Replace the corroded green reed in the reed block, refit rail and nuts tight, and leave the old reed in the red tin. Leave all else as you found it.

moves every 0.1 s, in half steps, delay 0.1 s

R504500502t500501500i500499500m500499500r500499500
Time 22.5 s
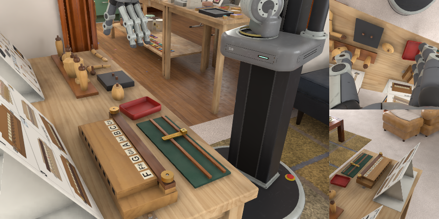C528 R464569508500600500570500429152t500408676i530590678m500590678r470590678e555453524

R503502489500504500500t500509500i500491500m500491500r500491500
R505504469500512500500t500512500i500488500m500488500r500488500
R507506438500524500500t500511499i500489499m500489499r500489499
R509506406500536500500t500508499i500490499m500490499r500490499
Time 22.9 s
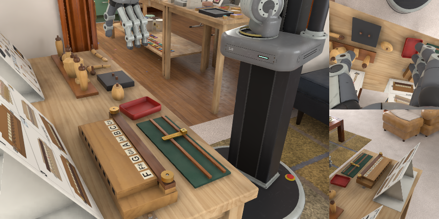C528 R464569505500600500567500426142t500416677i530581679m500581679r470581679e555453523

R510508384500546500500t500507500i500489500m500489500r500489500
R508510374498550501500t500506500i500488500m500488500r500488500
R509510371498550501500t500507500i500488500m500488500r500488500
R511510370500550500500t500508500i500488500m500488500r500488500
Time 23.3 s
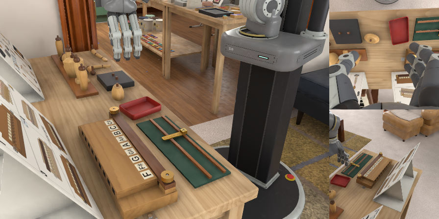C528 R465571477500600500535500406117t500426676i530566678m500566678r470566678e552455516

R511510370500550500500t500508499i500488500m500488500r500488500
R511510370498550501500t500509499i500488500m500488500r500488500
R511510374498550501500t500510500i500488500m500488500r500488500
R510508384498546501500t500510500i500488500m500488500r500488500
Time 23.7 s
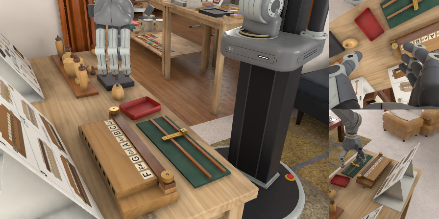C528 R467573448501600501497501400093t500435676i530551678m500551678r470551678e546460503

R508508409498536501500t500511500i500488500m500488500r500488500
R505506439497524502500t500511500i500488500m500488500r500488500
R505502469497514502500t500510500i500488500m500488500r500488500
R502498492t500512500i500488500m500488500r500488500
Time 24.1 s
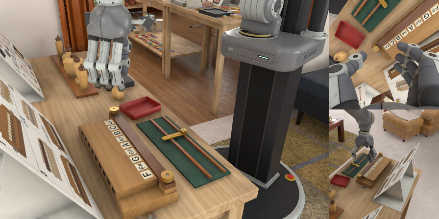C528 R468575429500600501472501404066t500447676i530537678m500537678r470537678e543465491

R503500501t500512500i500495500m500495500r500495500
Rt500512500i500495500m500495500r500495500
Rt500512500
Rt500512500
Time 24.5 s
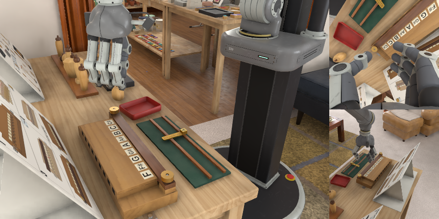C528 R468574428500600500471500404045t500460676i530528678m500528678r470528678e543466491

Rt500504499i500497499m500497499r500497499
R505500504t500515496i500491498m500491498r500491498
Rt500503499i500499500m500499500r500499500
R505500504t500515496i500494499m500494499r500494499
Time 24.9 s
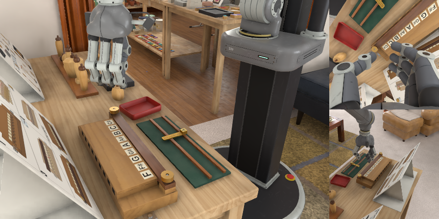C528 R468574429500600500471500404027t500472674i530522677m500522677r470522677e543465491

Rt500499502i500504501m500504501r500504501
Ri500504501m500504501r500504501
R501502502500504500500
R501508506500518500500t500497501
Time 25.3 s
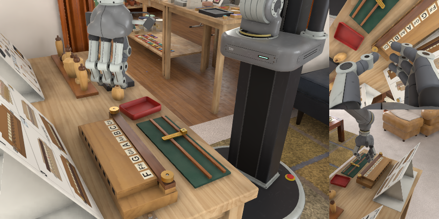C528 R469574429500600500471500404027t500474675i530525678m500525678r470525678e544465491

R500518512498534501500
R499528517497556502500
R498536520497576502500
R497540523497586502500
